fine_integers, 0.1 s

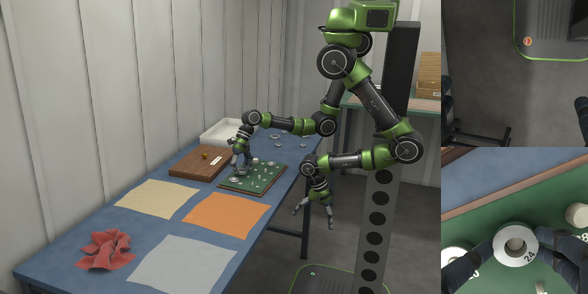R 471 94 905, -1 -3 -100, -34 -94 3, 41, tips 0 -30 145, 12 29 146, -12 29 146. L 117 212 804, 19 -6 -98, -98 7 -20, 126, tips 0 75 145, 12 -74 147, -12 -74 147. Base. Camera -122 1648 1690, 38 -85 -38, -91 -40 -1
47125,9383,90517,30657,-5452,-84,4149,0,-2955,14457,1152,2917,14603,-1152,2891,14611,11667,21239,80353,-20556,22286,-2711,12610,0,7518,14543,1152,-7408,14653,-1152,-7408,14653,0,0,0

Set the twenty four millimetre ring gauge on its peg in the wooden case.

47095,9396,89757,30653,-5441,-88,2656,0,-1754,14187,1152,1927,14400,-1152,1936,14414,11677,21261,80344,-20552,22283,-2698,12610,0,7518,14543,1152,-7410,14652,-1151,-7410,14652,-1,21,0
